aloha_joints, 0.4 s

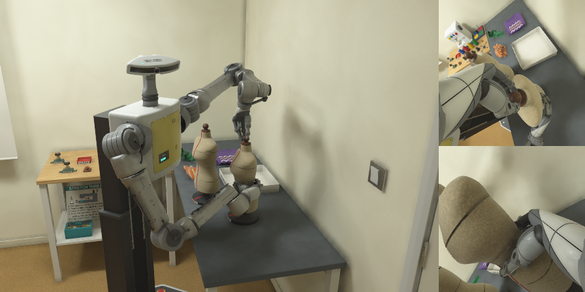R joints 22 1 -58 98 72 -31 39, 358 317 199, -63 77 -7, 77 63 -1, 88, tips 9 -5 134, 25 99 136, 6 99 135, -11 103 132. L joints 89 98 -77 133 -68 101 10, 344 330 425, 25 -26 -93, 68 -64 36, 22, tips 15 -30 134, 26 -69 135, 7 -67 135, -11 -46 60. Torso joints 804. Base. Camera 893 -1259 985, -37 86 -34, 92 39 0
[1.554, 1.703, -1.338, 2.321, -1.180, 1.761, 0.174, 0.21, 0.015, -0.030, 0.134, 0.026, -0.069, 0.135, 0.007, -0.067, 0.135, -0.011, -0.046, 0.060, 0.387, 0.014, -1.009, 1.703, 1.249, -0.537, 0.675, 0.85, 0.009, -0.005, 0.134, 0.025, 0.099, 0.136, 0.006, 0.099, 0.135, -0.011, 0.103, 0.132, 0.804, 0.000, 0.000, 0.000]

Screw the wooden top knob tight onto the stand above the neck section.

[1.597, 1.759, -1.330, 2.371, -1.379, 1.729, -0.738, 0.07, 0.016, -0.053, 0.127, 0.024, -0.057, 0.131, 0.007, -0.057, 0.131, -0.011, -0.046, 0.060, 0.389, 0.017, -1.009, 1.702, 1.262, -0.535, 0.662, 0.70, 0.010, 0.016, 0.137, 0.023, 0.081, 0.136, 0.006, 0.091, 0.135, -0.011, 0.101, 0.132, 0.804, 0.000, 0.000, 0.000]
